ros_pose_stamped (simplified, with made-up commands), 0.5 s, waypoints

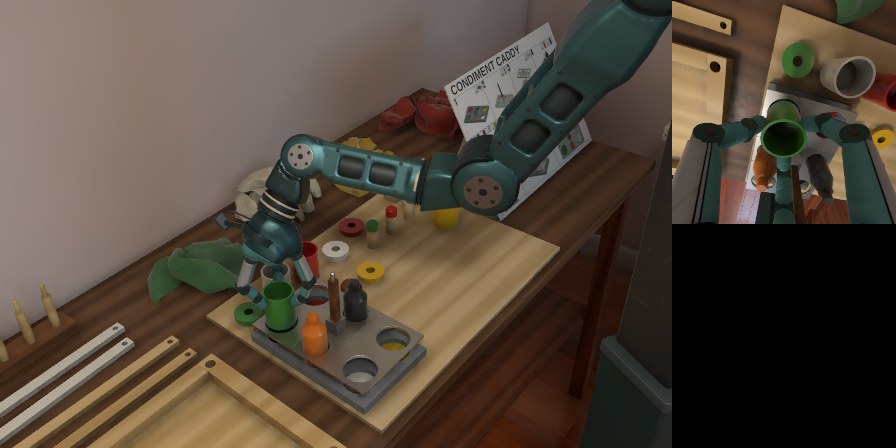R 335 406 114, 1 1 -100, 22 -98 0, 45, tips 0 -32 151, 27 15 151, -26 15 151. Base. Camera -532 614 887, 76 -28 -59, -37 -93 -5
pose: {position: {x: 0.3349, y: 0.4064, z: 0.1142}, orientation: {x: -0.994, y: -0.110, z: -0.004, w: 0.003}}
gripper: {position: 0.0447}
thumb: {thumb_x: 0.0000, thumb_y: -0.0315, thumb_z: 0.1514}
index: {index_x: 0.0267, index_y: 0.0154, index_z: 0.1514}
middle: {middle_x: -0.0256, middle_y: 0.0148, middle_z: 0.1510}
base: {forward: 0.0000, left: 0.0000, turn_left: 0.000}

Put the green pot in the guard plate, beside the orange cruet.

pose: {position: {x: 0.3349, y: 0.4056, z: 0.0892}, orientation: {x: -0.994, y: -0.110, z: -0.011, w: 0.005}}
gripper: {position: 0.0294}
thumb: {thumb_x: 0.0000, thumb_y: -0.0085, thumb_z: 0.1414}
index: {index_x: -0.0013, index_y: -0.0026, index_z: 0.1354}
middle: {middle_x: 0.0005, middle_y: -0.0003, middle_z: 0.1379}
base: {forward: -0.0002, left: 0.0000, turn_left: 0.000}
